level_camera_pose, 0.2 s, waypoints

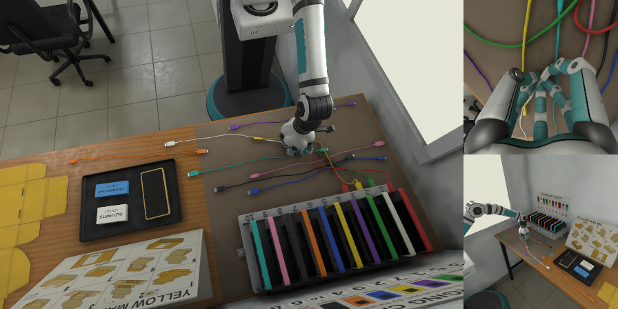R 189 760 351, -5 100 3, -76 -2 -65, 4, tips 0 -15 145, 32 -11 144, 7 7 147, -3 4 150, -8 -5 148. Base. Camera 1599, -2 92 39, 100 2 0
R547690338495600503424498435004t500500500i500500500m500500500r500500500l500500500 B500500500

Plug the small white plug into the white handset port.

R547691338497600502424499435000t500506497i492503498m490490492r510487491l514507491
